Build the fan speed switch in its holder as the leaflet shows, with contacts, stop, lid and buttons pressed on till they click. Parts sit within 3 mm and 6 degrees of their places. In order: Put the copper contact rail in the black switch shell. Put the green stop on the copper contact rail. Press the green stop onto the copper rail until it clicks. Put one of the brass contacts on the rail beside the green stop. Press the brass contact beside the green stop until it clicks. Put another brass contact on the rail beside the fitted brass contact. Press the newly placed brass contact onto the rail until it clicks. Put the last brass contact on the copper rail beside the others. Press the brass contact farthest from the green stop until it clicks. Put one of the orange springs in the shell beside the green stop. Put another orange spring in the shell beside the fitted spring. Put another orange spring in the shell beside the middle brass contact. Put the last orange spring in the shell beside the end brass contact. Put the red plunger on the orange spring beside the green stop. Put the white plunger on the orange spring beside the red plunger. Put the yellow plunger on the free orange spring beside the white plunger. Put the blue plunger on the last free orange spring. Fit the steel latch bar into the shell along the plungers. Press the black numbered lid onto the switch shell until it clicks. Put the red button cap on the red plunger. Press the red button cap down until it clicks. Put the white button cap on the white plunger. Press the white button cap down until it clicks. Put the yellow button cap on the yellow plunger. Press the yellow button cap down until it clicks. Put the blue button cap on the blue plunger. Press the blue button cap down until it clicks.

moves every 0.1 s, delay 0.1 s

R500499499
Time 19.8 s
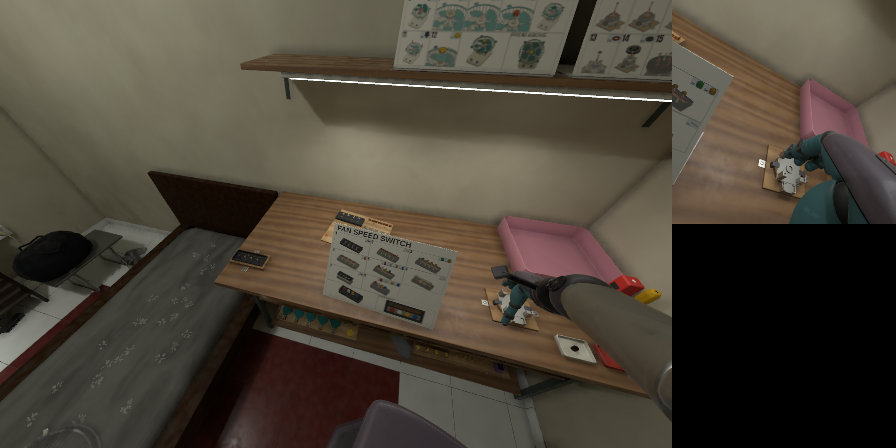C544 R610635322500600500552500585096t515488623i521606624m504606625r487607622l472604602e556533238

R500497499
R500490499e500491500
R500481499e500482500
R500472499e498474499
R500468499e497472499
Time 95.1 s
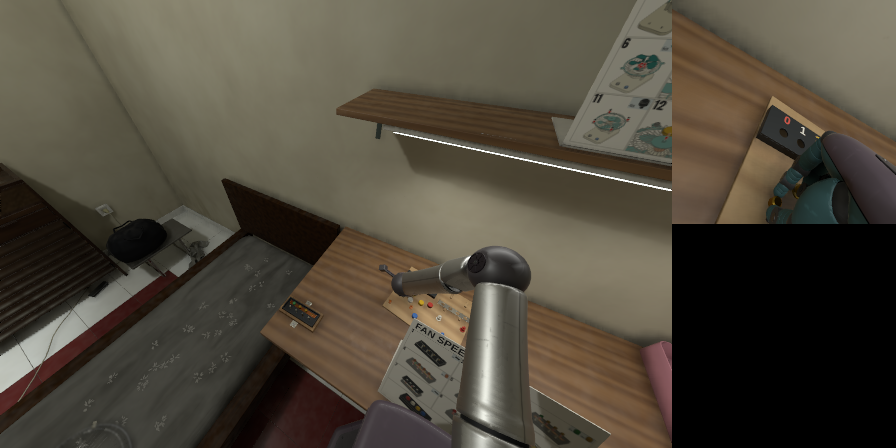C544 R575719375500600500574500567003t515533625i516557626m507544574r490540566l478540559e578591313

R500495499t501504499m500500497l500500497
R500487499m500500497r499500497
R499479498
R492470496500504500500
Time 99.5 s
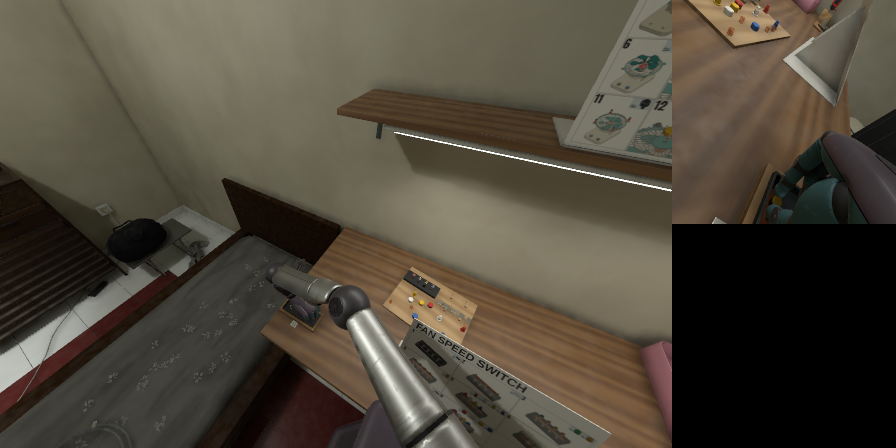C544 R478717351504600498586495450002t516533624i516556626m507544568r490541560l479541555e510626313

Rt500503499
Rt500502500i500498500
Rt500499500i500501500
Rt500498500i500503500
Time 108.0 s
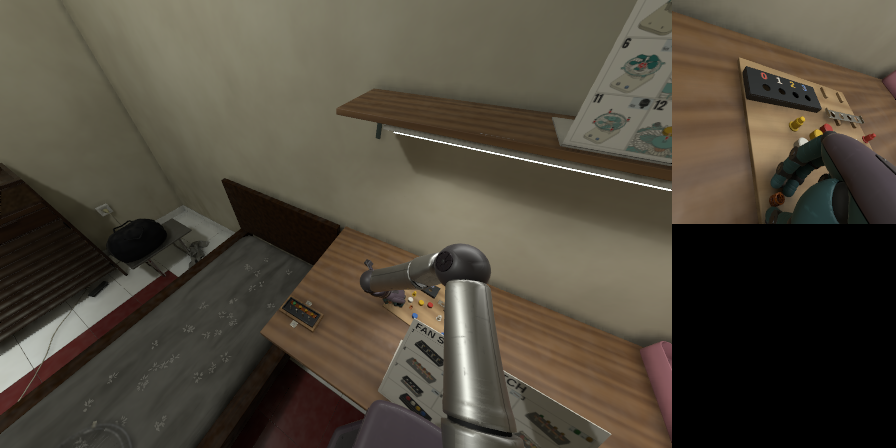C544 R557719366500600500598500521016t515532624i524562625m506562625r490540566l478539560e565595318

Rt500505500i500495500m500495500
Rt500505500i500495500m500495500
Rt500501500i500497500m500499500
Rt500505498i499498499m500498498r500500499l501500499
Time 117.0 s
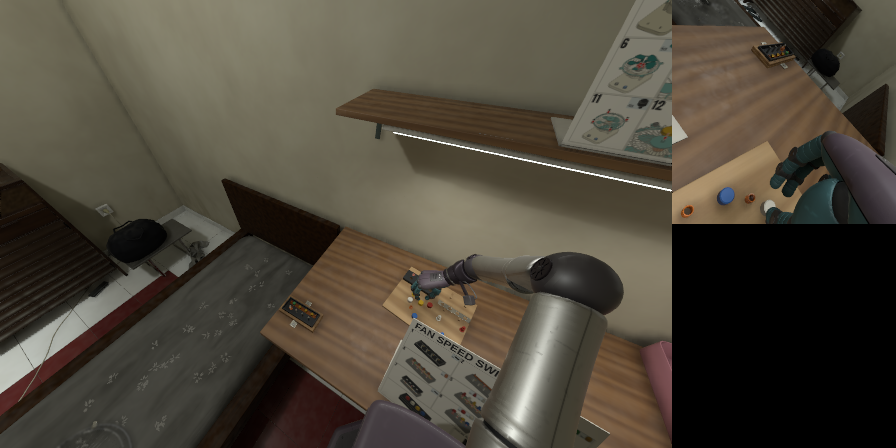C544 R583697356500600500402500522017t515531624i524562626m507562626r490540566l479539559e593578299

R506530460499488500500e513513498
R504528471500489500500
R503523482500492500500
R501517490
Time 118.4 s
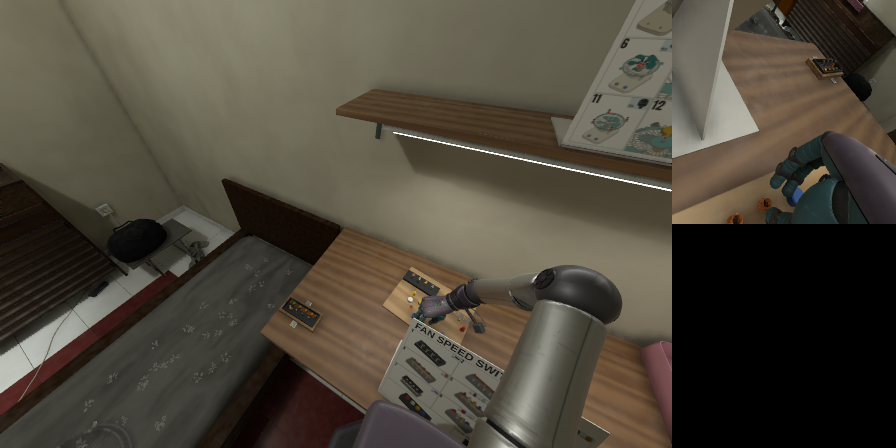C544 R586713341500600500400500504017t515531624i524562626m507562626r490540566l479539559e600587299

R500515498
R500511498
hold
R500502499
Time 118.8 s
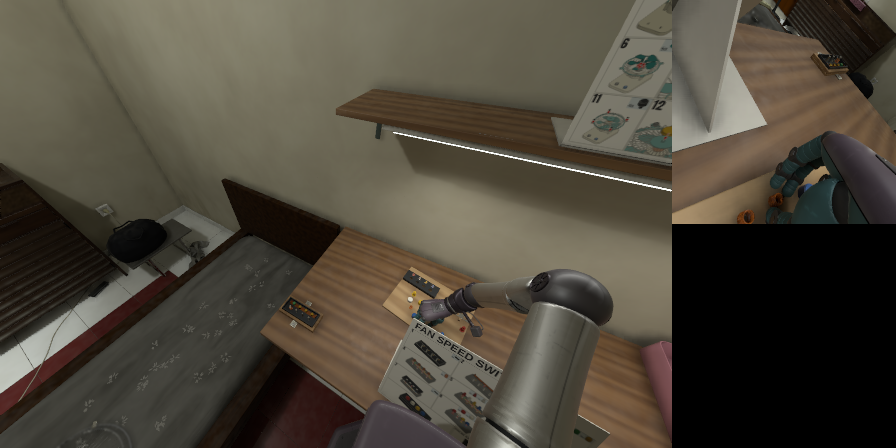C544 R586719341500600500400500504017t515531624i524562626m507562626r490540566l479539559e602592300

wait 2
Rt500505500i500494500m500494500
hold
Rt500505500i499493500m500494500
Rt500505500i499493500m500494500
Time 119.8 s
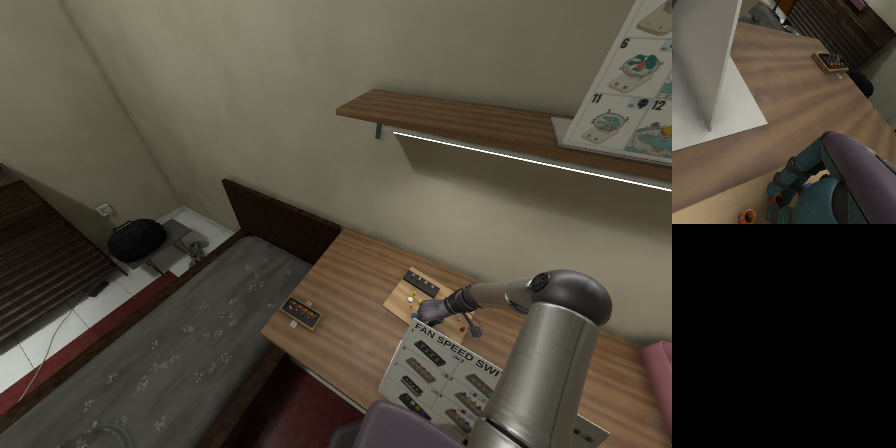C544 R586719341500600500400500504005t514534625i524554626m507554626r490540566l479539559e602592300

R500499499i500498499r500500497l501500497
R500497499t501504499r500501498
R500491499i499496498l500501498
R500482500
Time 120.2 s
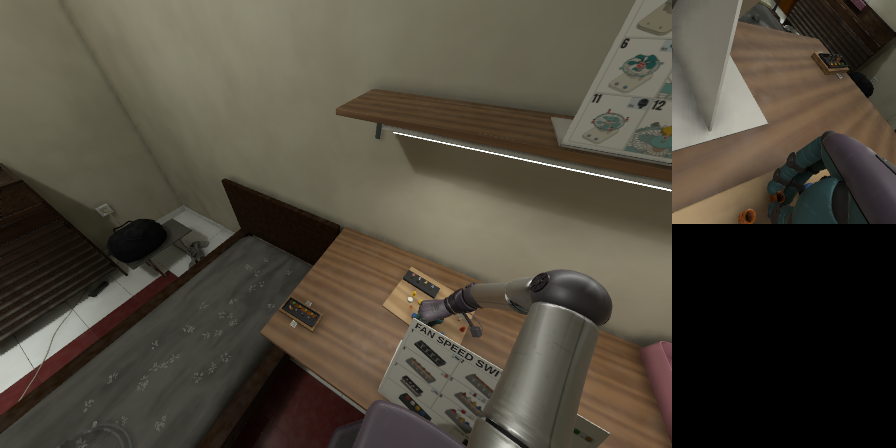C544 R586719341500600500400500504004t515537624i524556626m506555625r490540562l479539556e602592300

R499471504r499501499
R498461511500498500500
R495455524500496500500e480477503
R493452540500495500500t500505499r500500499
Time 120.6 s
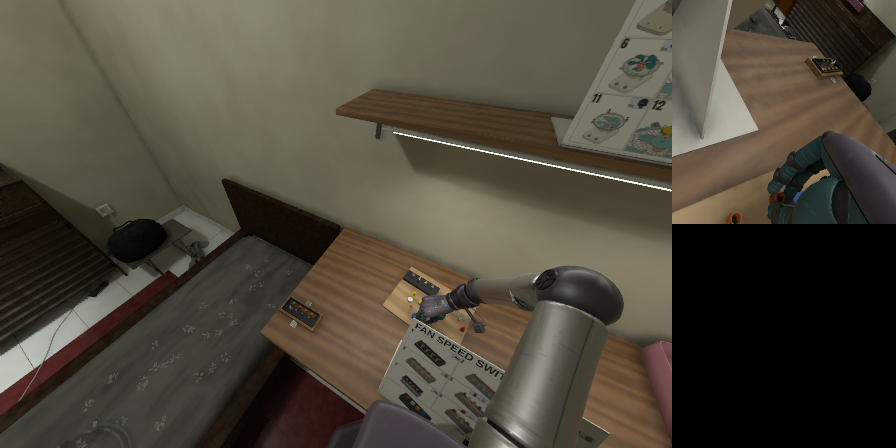C544 R586709343500600500400500503004t515536624i524555625m506555625r490541561l478540555e599584298

R486454553500494500500
R477460561500493500500l501500499
R463470559500493500500t501505498r500500499
R447481551500493500500
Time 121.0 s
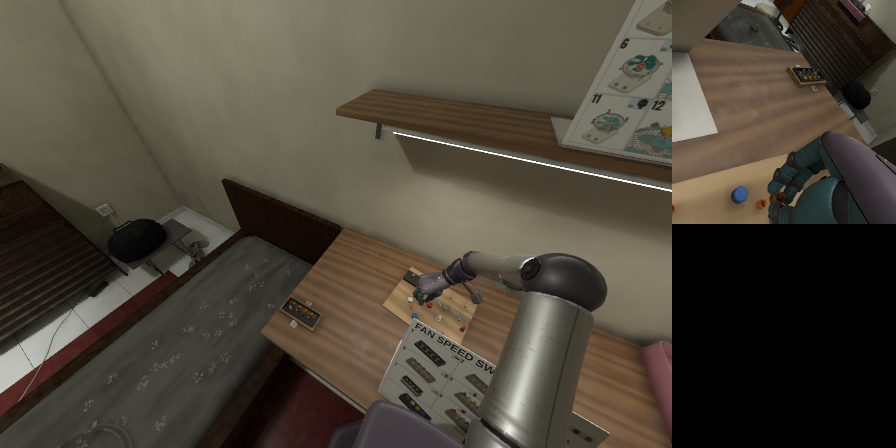C544 R582696358500600500400500497004t514537624i524555625m506555625r490541560l478540555e592583302

R434492538500493500500
R425501525500493500500i499496499r500501499e460509521
R421507514500493500500
R419512506500493500500
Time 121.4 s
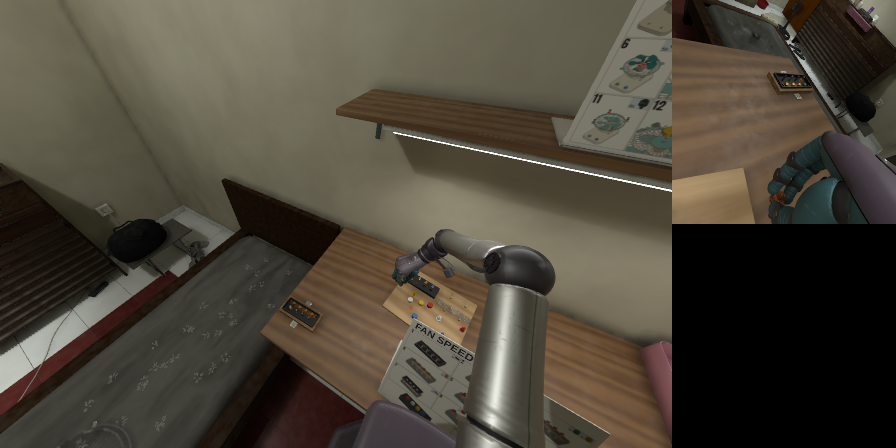C544 R559692373500600499401500488003t514537624i524555626m506555625r490542560l479541554e577587311

R419514500501493500500
R419516496501493500500
R420516493501493500500
R419515491500493500500
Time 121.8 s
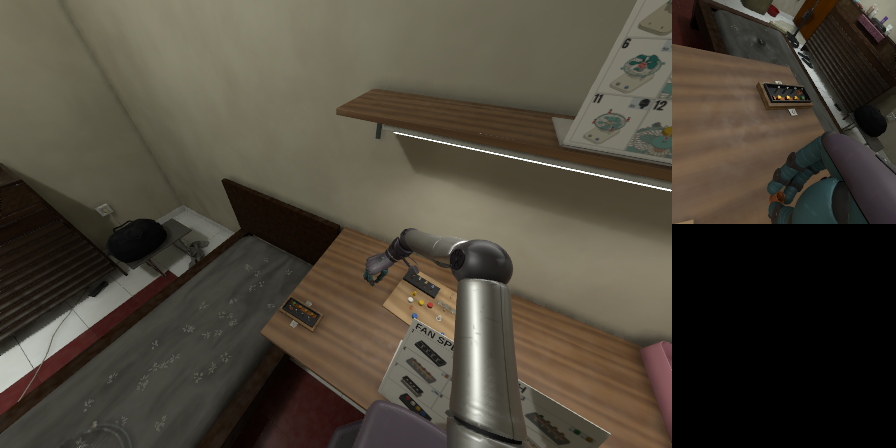C544 R536696374500600499402500480003t514537624i524555626m506555625r490542559l479541554e568589315

R420513489500493500500e456511509
R420512487501493500500e453510507
R420510483501493500500
R420508479501493501500
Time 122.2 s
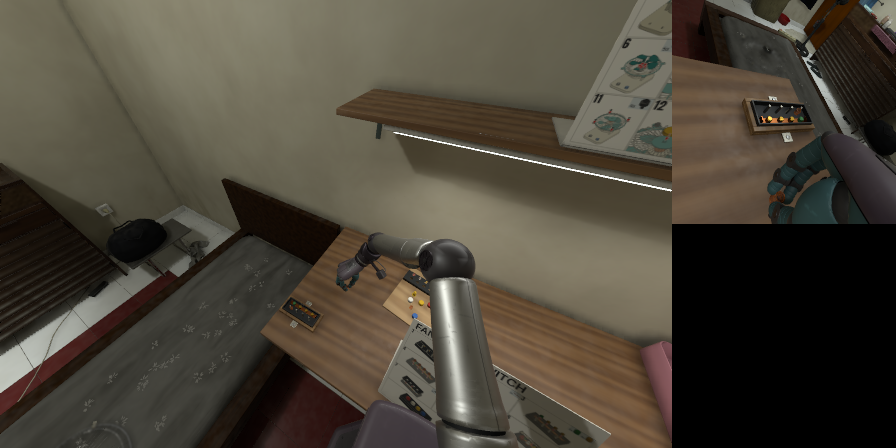C544 R506702370501600500404501471003t514537624i524555626m506555625r490542559l479541554e550593318

R423505476500493501500i498495498l500500499
R427504473500493501500
R434503472500494500500
R442503474500495500500
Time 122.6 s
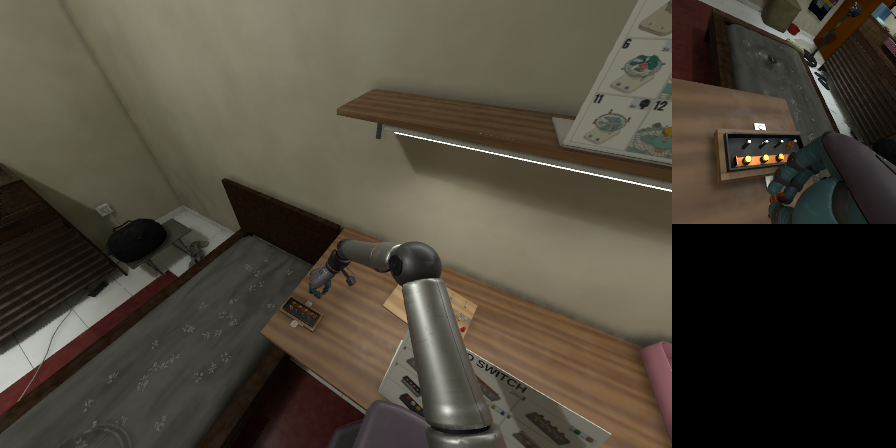C544 R483704364500600499406500465004t514537624i524555626m506555625r490542559l479541553e540595318

R452505477501495500500
R462509482
R474513487500497500500
R485514492
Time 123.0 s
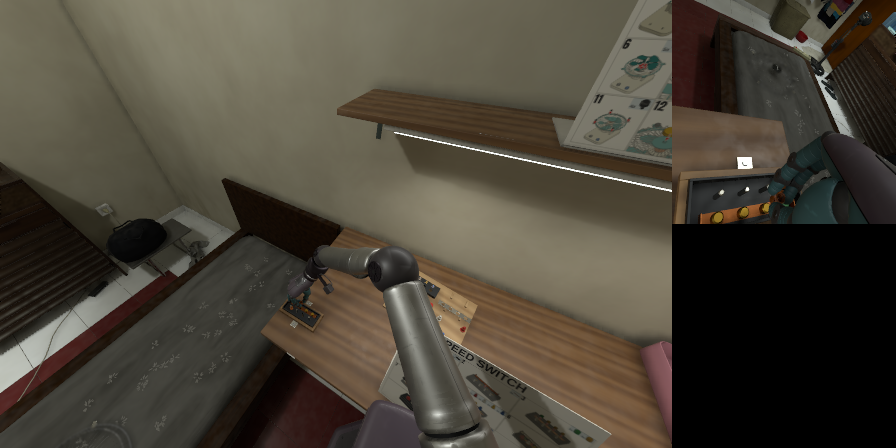C544 R465706356501600500409501459004t514537624i524555625m506555625r490542559l479540553e528598317

R494511496
R499506497501500501500
hold
hold
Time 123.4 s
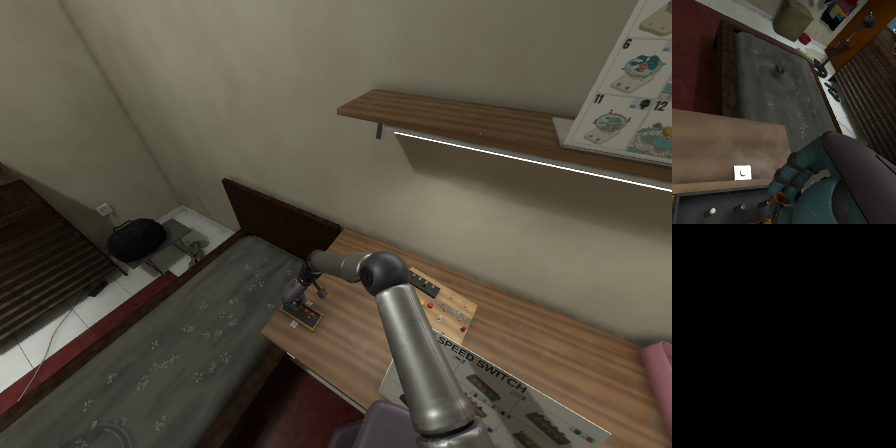C544 R462710354501600500409500458004t514537624i524555625m506555625r490542559l479540553e528600317

R500499499
R500499499500500500500
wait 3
R501499498
R501499497
R501501497
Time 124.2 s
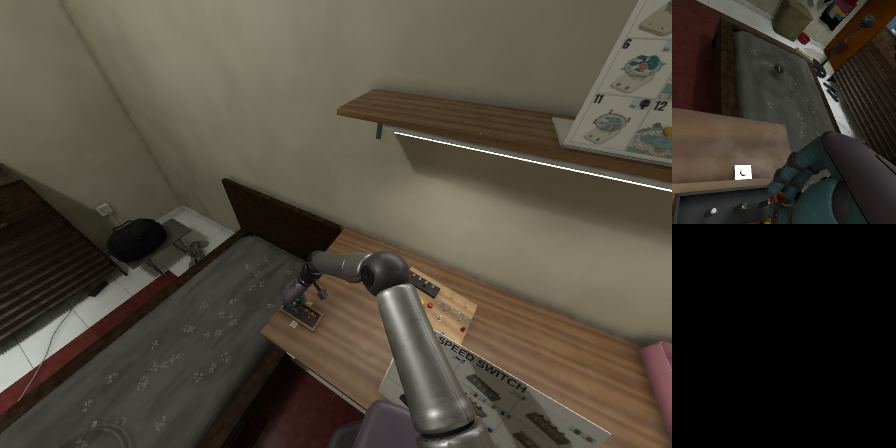C544 R462710354500600500409500458004t514537624i524555625m506555625r490542559l479540553e528600317

R500504498
R500506498
R500507499
R500506498
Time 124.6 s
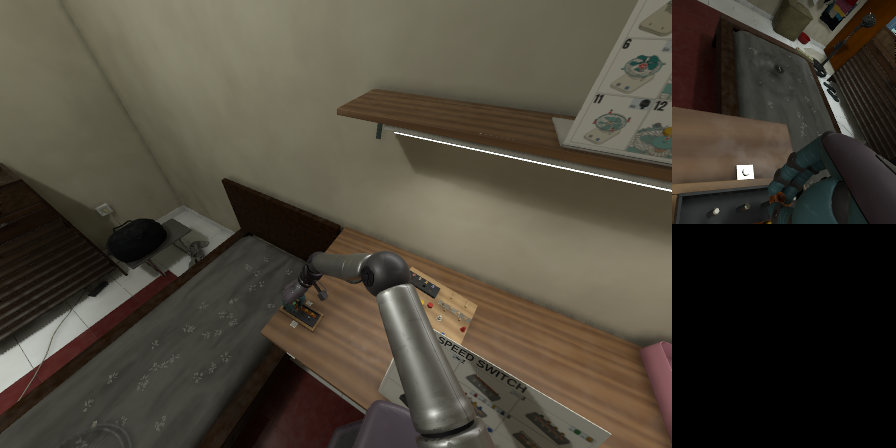C544 R462712354500600500409500458004t514537624i524555625m506555625r490542559l479540553e528601318

R501507498
R501506498
R501505499
hold
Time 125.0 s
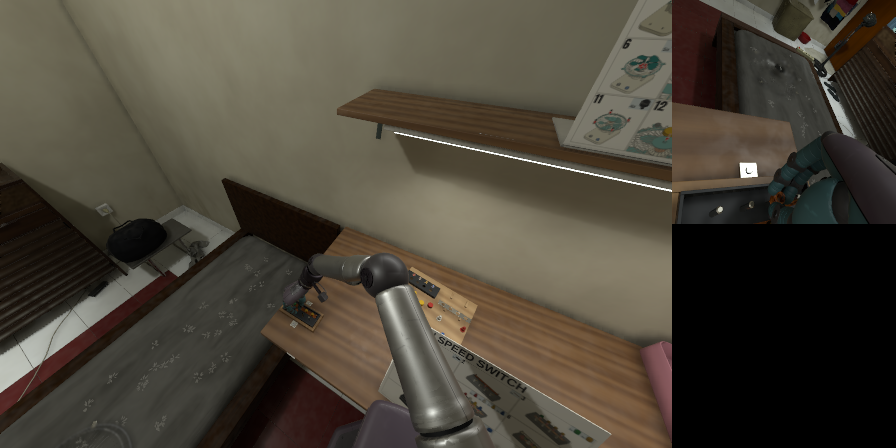C544 R462714354500600500409500458004t514537624i523555625m506555625r490542559l479540553e527603318

R500500499
hold
hold
Rt501503499i500497499
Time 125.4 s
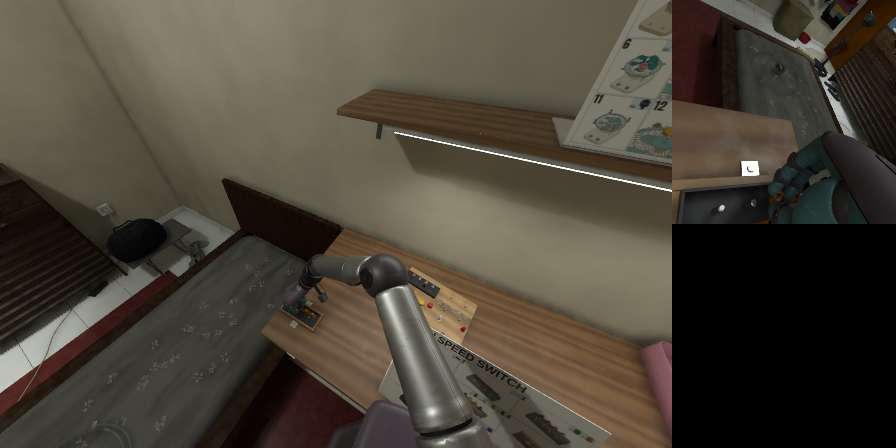C544 R462715354500600500409500458004t514537624i524555625m506555625r490542559l479540553e527604318

Rt500501500i500499500m500499500
Rt500498500i500502500m500502500
Rt500496500i500504500m500504500
hold
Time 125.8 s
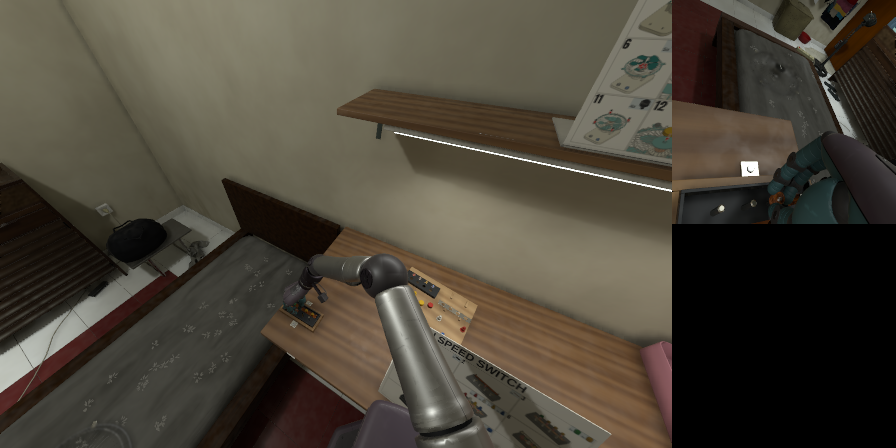C544 R462715354500600500409500458005t514535624i524556626m506555625r490542559l479540553e527604318

Rt500498500i500503500m500504500
Rt501500500i500502500r500500502l500500502
hold
R500495499l501498503
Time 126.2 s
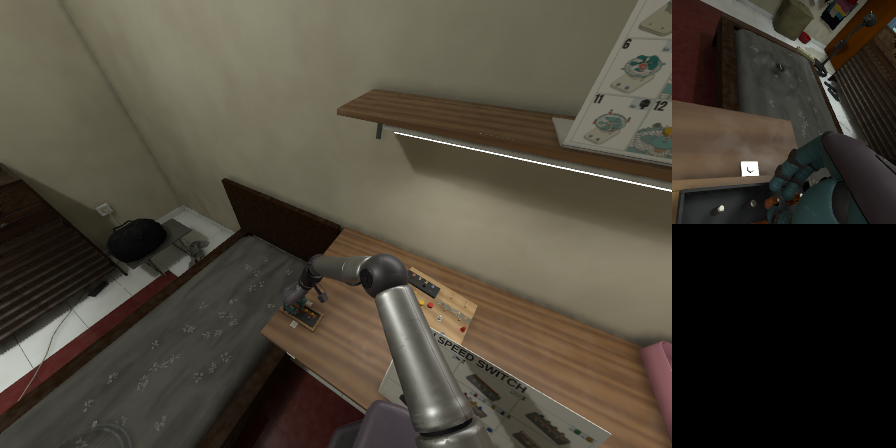C544 R462715354500600500409500458013t514532624i524560626m506560625r490542559l479540554e527604318

R501485499r500500502l501498503e498489497
R506475499t500498500i500502500m501502500e501480496
R518469500r500500502l500500502
R535472502m500502500r500500502
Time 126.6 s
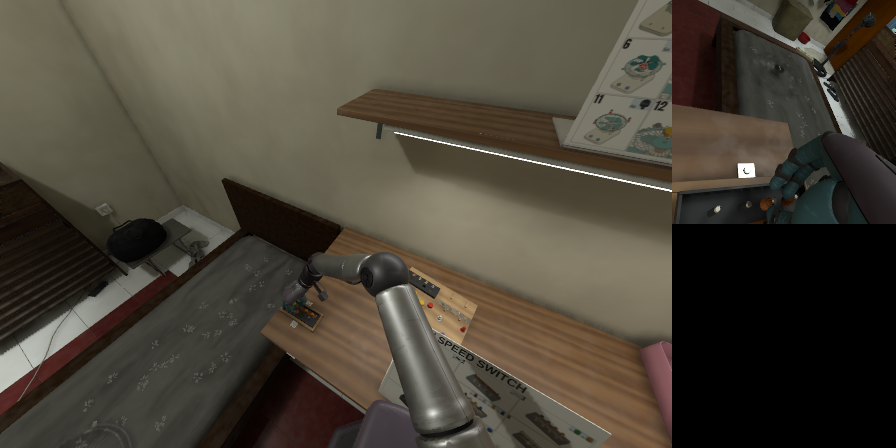C544 R463711354500600500409500458014t515533624i524561626m506561625r490542562l479538557e527601317

R554481508500499500500m500501500l500500501
R568491513r500499501l500500501
R576497516r500499501
R579499518r500499501
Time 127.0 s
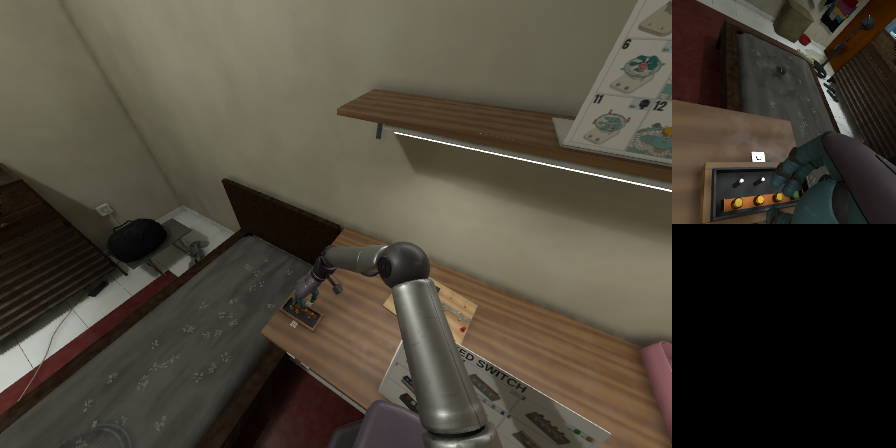C544 R477704357500600500409500458017t515531624i524562626m506563625r490542564l479539559e537593317

R579499518499499500500r500499501
R579499519r500499501
R579499519500499500500e534507501
R579499519500499499500
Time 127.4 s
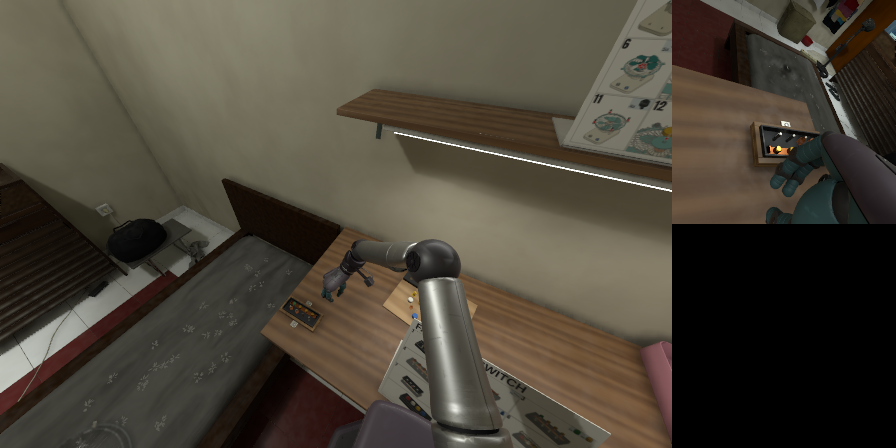C544 R503704363500600500410500457017t515531624i524562626m506563625r490540566l478539559e552593318

R579499518
R579499518500499499500
R580500516500499500500
R580499514
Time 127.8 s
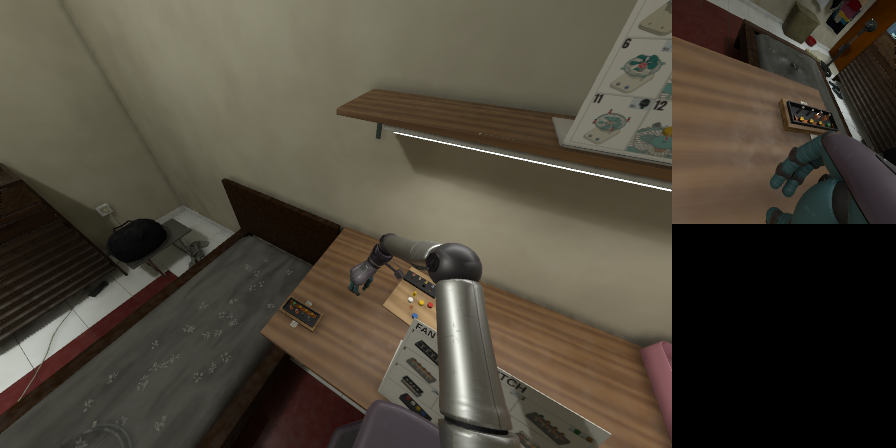C544 R532704371500600500410500456017t515531624i524562626m506563625r490540566l478539559e565598318

R580500510500499500500
R579499504
R574499493500499499500
R565500481
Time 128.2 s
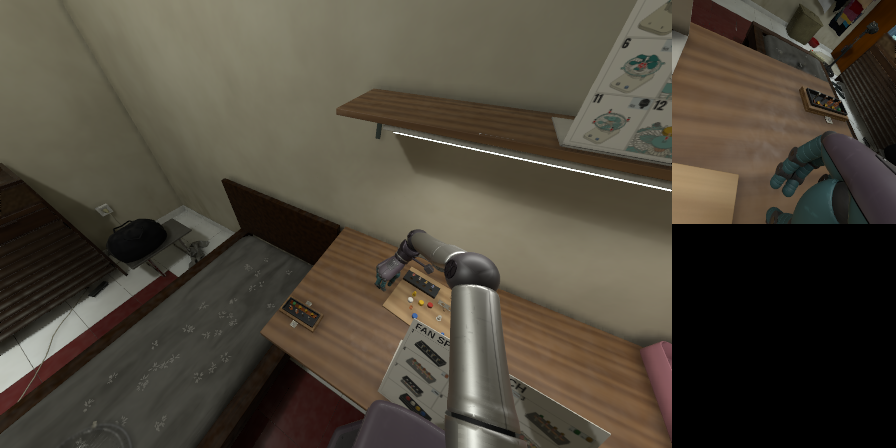C544 R555704374500600500411500455017t515531624i524562626m506563625r490540566l478539559e574603317

R549502469500499500500
R533506463500499500500e519483488
R521512466
R513516475
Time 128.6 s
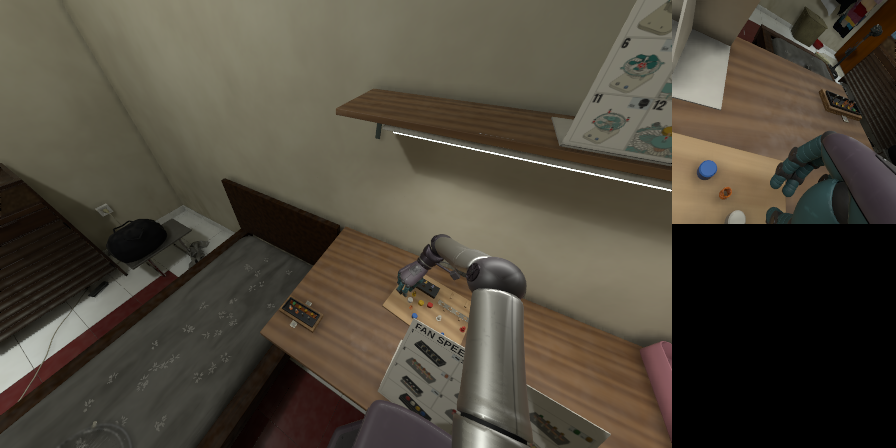C544 R574705367500600500411500454017t515531624i524562626m506563625r490540566l478539559e583601314

R507516485
R503513492
R501508496
hold
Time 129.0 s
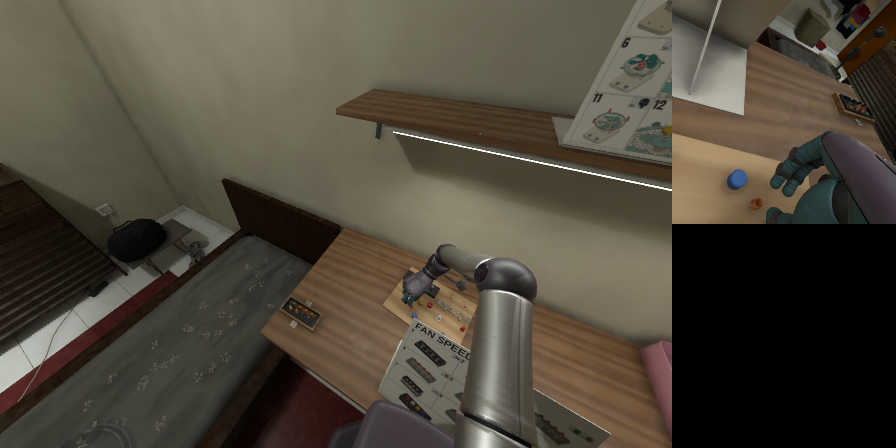C544 R577710361500600500411500454017t515531624i524562626m506563625r490540566l478539559e586600312

hold
hold
hold
R501505497
R502511496
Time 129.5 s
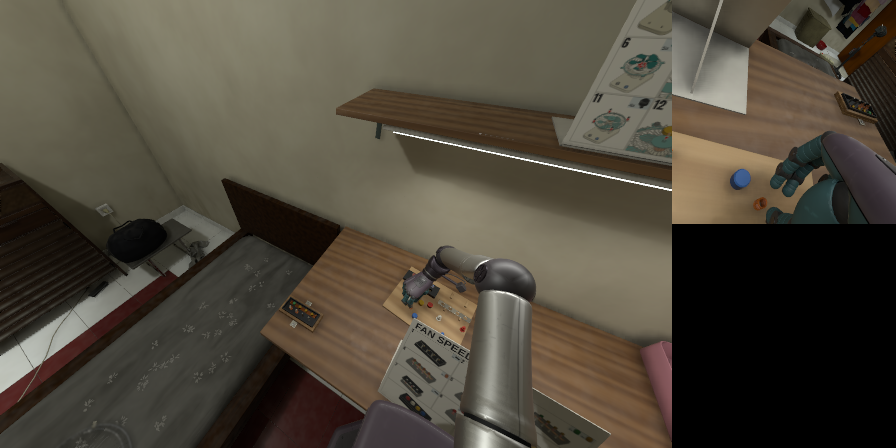C544 R577711360500600500411500454017t515531624i524562626m506563625r490540566l478539559e586601313

R503517496
R503517497
R501515497
R501510498
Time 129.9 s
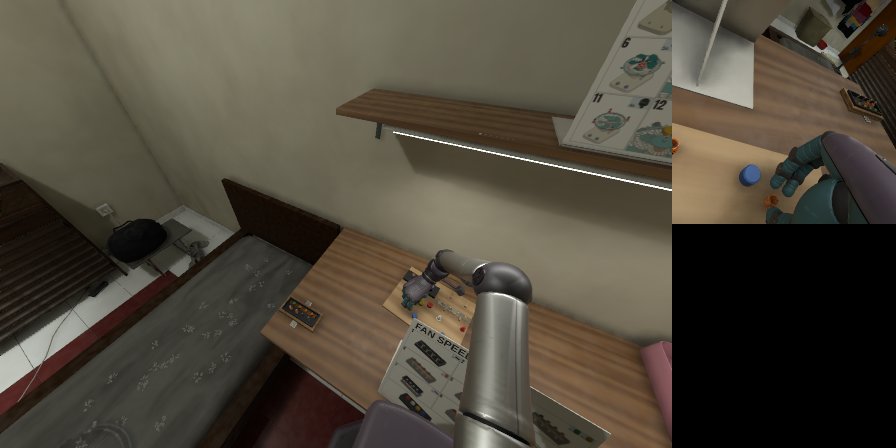C544 R578716360500600500411500454017t515531624i524562626m506563625r490540566l478539559e586604313

R500506498
hold
hold
hold
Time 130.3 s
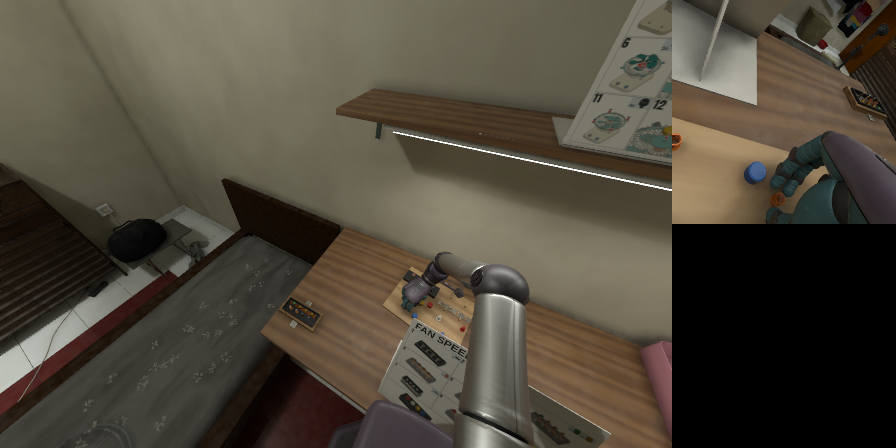C544 R578719359500600500411500454017t515531624i524562626m506563625r490540566l478539559e587607313

Rt500504501i500494500m500495500
hold
Rt500504500i500494500m500495500
Rt500506500i500494500m500495500
Rt500506500i500494500m500495500
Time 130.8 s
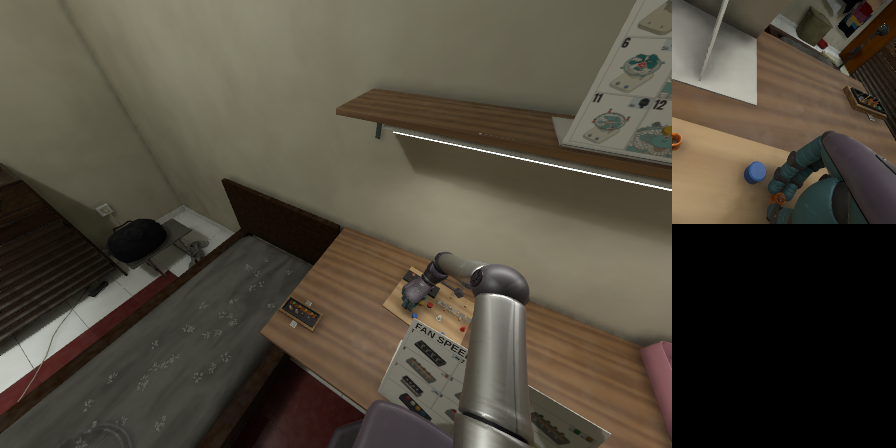C544 R578719359500600500411500454007t515535625i524556626m506558625r490540566l478539559e587607313

Rt500502499i499497499m500499499
Rt501506497i499497498m500498498r500500499
Rt501507497r500500497l501501498
Rt501508498i499497499m499496499
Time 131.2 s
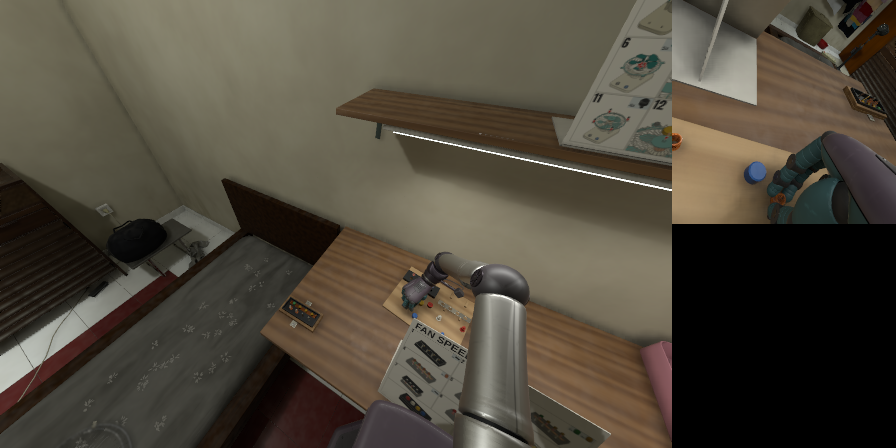C544 R578719359500600500411500454004t515536624i524553625m507556625r490540565l479539559e587606313

R500497499t501506499r500500497l501500497
R500494499r500500497l500500498
R500487499
R500479500r500501498l500501498
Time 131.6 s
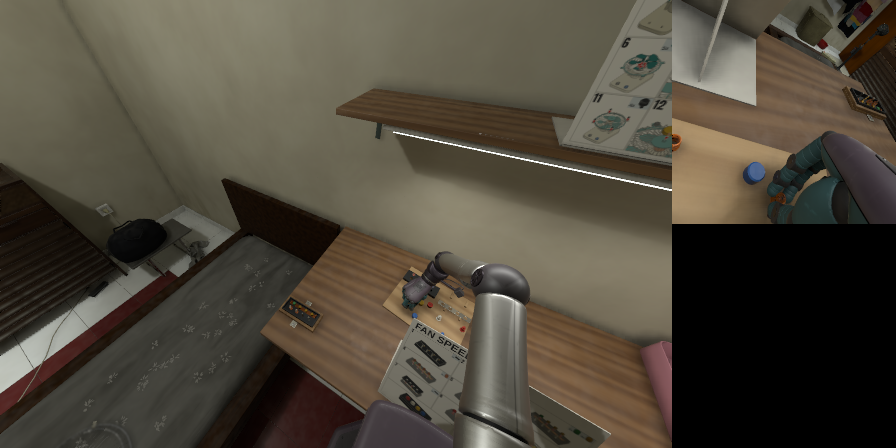C544 R578718360500600500411500454003t515537625i524553626m506556626r490540561l479539556e587606313

R496468505
R491462514
R479467529t500506498r499501499
R466478541
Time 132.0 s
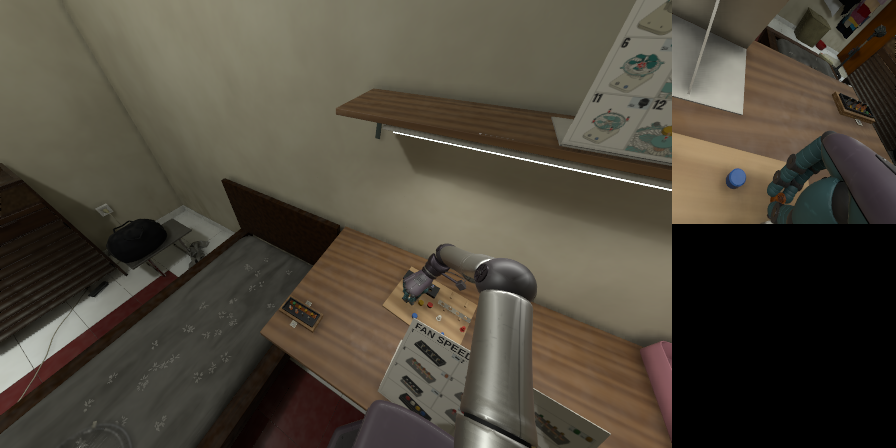C544 R576708363500600500411500454003t515537625i524553626m506556626r490541560l479540554e586600313

R447489536500501500500
R434495524e464505514
R425498507e463492510
R422498496
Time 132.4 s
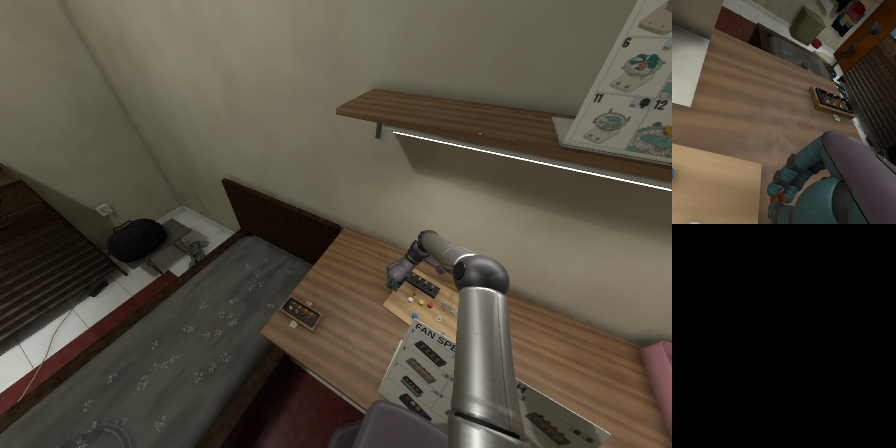C544 R559704373500600499411500455003t515537624i524553626m506556626r490541559l479540554e577603316

R421499488
R421498485501501501500
R422499482
R422499481
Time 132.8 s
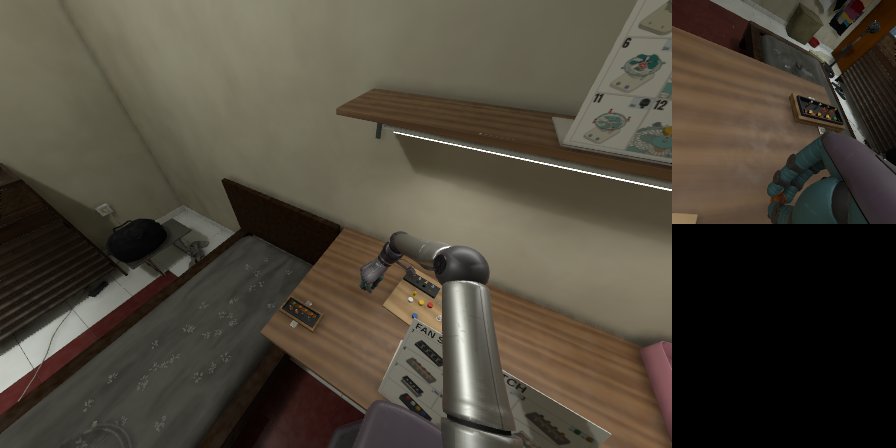C544 R533704370501600500411500455003t515537624i524553626m506556626r490541559l479540554e565597318

R422499479500501500500
R423499478500501500500
R423499477e462493499
R425499476500501501500e460494498
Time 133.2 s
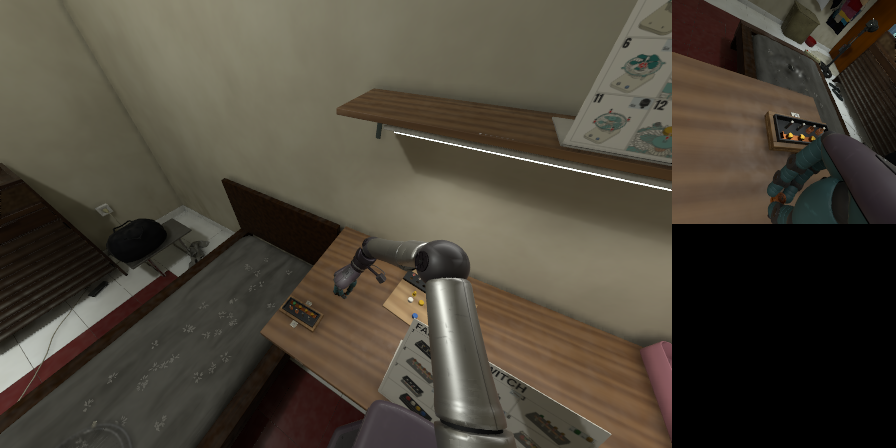C544 R507704364501600500410501456003t515537624i524553626m506556626r490541559l479540554e555593318

R428498476
R433499475500501501500
R441501477501501500500
R449504479501501500500
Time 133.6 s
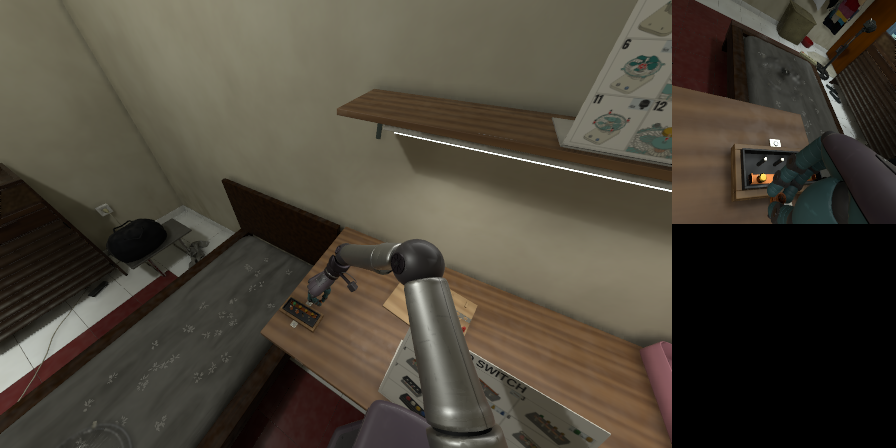C544 R481704355500600500410500457003t515537624i524553626m506556626r490541559l479540554e539592317

R460508483
R470512486
R481514491
R491513495
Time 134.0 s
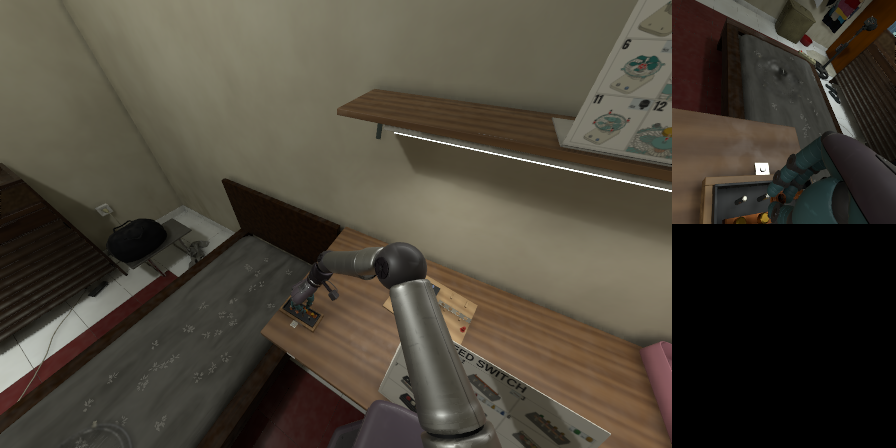C544 R470707351501600500410501457003t515537624i524553626m506556626r490541559l479540554e534593317

hold
R500503499t499506498m500496498
R500500499
hold
